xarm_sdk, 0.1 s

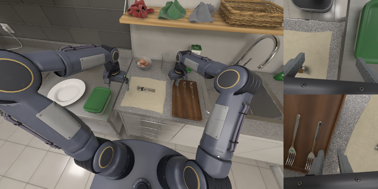R 595 -117 70, 0 0 -100, -40 92 0, 27. L 415 236 156, 0 0 -100, 1 100 0, 110. Base. Head 11 54. Camera 45 15 637, 58 12 -81, 20 -98 0
right.set_servo_cartesian([594.9, -117.4, 69.7, 179.7, 0.0, -156.7])
right.set_gripper_position(212)
left.set_servo_cartesian([415.3, 235.9, 156.4, -180.0, 0.0, 179.2])
left.set_gripper_position(850)
base.move(0.0, 0.0, 0.0)
head.move(11.4, 53.7)

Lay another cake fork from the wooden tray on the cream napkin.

right.set_servo_cartesian([600.3, -141.0, 61.2, 180.0, -0.1, -164.6])
left.set_servo_cartesian([415.2, 236.1, 156.4, -179.9, 0.0, 179.2])
base.move(0.0, 0.2, 0.0)
